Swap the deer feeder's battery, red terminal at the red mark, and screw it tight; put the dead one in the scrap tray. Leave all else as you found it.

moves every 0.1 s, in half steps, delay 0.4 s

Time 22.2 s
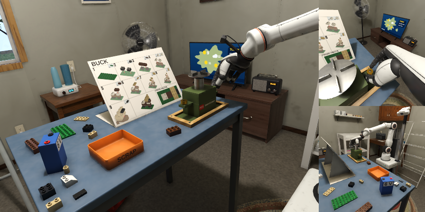C522 R556579480451587509517499599013t521542677i523591679m508562605r486557594l470555585e630505350

R502502501500486500500t501516496i502485495r500500496
R501502503500476500500t501516496i501485495m501500495r500500496l501501496
R500502504500470500500m501500496r500500496l501501496
R500502504500468500500i502484495m500500496r500501496
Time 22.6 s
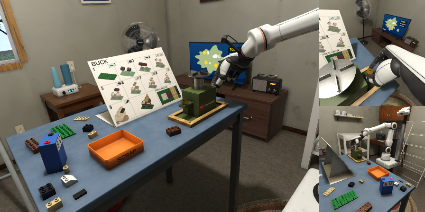C522 R556579480451587508515499599012t522542677i523588679m507562605r486557594l470555585e630505350

R500502504500464500500m500500496r500501496l500501497
R500502504499460502500m500500496r500501496l500501497
R500502504499458502500t499515496m500500496r500501496l500501497
R500502504499458502500m500500496l500501497
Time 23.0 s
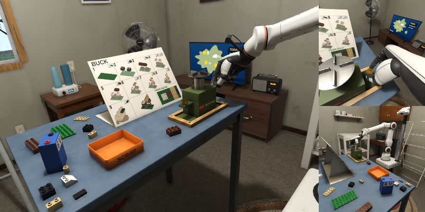C522 R556579480451587500499500600010t522544677i522587678m509562598r486557587l470557579e628504353

R499502504499460502500m500501496r499502498
R498502506500448500500
R495502507500430500500
R493502506497420501500m500501499r500502499
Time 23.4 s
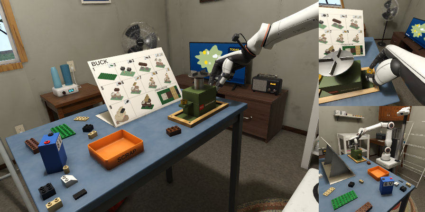C522 R556579481453587485470500595009t523544677i522587678m509562593r486558582l470558574e625504362

R492502505497418501500
R490502503497418501500
R490502503497420501500
R491504501496426499500
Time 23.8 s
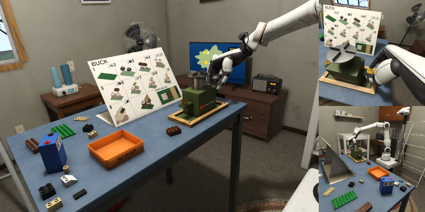C522 R555579481461587471441500581010t522545677i522587678m509563590r486560580l469559573e622506379

R492504499496434499500
R494502498496458499500
hold
hold
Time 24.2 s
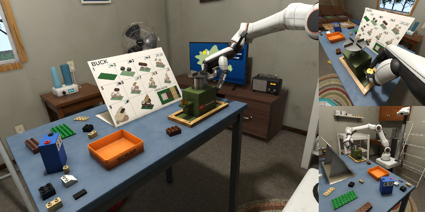C522 R555579481487588454403499525010t522545677i522587678m509564589r486561580l469559572e616516406

Rt498515496
hold
hold
R501502496500498500500
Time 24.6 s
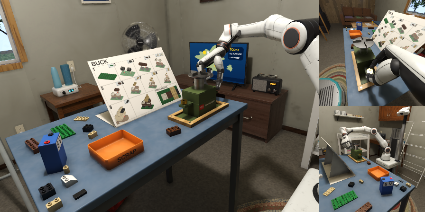C522 R554579481503587451400500494010t522545677i522587678m509564589r486561580l469559572e611526419

R502502494
hold
hold
R503504497500502500500t500513496i502487496
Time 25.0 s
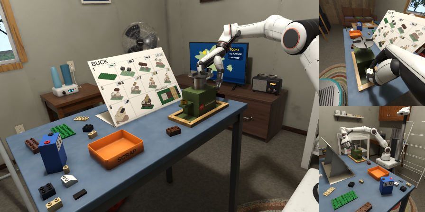C522 R554579481503587451400500494010t521545677i522587678m509564589r486561580l469559572e611526419

R503504497500510500500t500505499i501495499
R505502498500526500500t500499500i500501500
R508502497500544500500t500499500
R510502495502562501500t500498500i499501500
